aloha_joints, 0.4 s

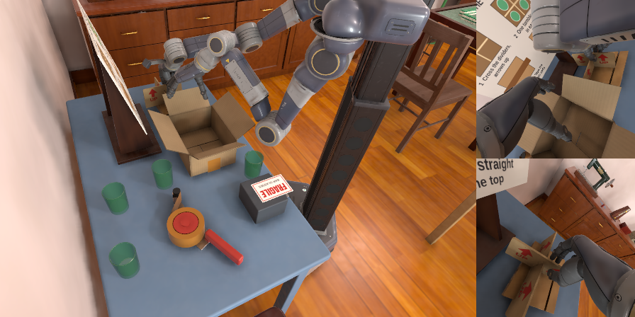R joints -3 55 -52 46 2 -90 90, 631 -109 107, -2 -3 -100, 61 -79 1, 19, tips 15 30 124, 23 64 126, 6 64 125, -10 40 64, -22 39 58. L joints -17 24 -8 107 -12 -96 20, 489 69 208, 0 0 -100, -100 0 0, 96, tips 15 12 123, 21 -106 124, 4 -106 125, -13 -107 122, -28 -104 102. Torso joints 628. Base. Camera 223 934 825, 6 -69 -72, -99 -15 7
[-0.298, 0.421, -0.134, 1.860, -0.205, -1.679, 0.352, 1.00, 0.015, 0.012, 0.123, 0.021, -0.106, 0.124, 0.004, -0.106, 0.125, -0.013, -0.107, 0.122, -0.028, -0.104, 0.102, -0.047, 0.965, -0.901, 0.807, 0.044, -1.573, 1.566, 0.20, 0.015, 0.030, 0.124, 0.023, 0.064, 0.126, 0.006, 0.064, 0.125, -0.010, 0.040, 0.064, -0.022, 0.039, 0.058, 0.628, 0.000, 0.000, 0.000]

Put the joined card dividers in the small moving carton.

[-0.298, 0.421, -0.134, 1.860, -0.205, -1.680, 0.352, 1.00, 0.015, 0.012, 0.123, 0.021, -0.106, 0.124, 0.004, -0.106, 0.125, -0.013, -0.107, 0.122, -0.028, -0.104, 0.102, -0.004, 0.982, -0.899, 0.909, 0.053, -1.616, 1.468, 0.20, 0.015, 0.030, 0.124, 0.023, 0.064, 0.126, 0.006, 0.064, 0.125, -0.010, 0.040, 0.065, -0.021, 0.039, 0.059, 0.628, 0.000, 0.000, 0.000]
